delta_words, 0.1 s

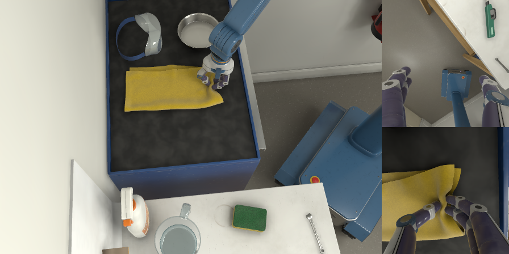R 77 1045 617, -9 100 0, 99 9 -9, 7, tips 0 -17 146, 12 9 147, -12 5 147. L 589 915 -56, 0 100 0, -78 0 63, 126, tips 0 75 145, 12 -74 147, -12 -74 147. Camera 1125, 0 92 40, 100 0 0

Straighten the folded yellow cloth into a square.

R left 2 down 3 tipaway 0 close 7t500514495i500489496m500491495 L left 1 down 1 tipaway 0
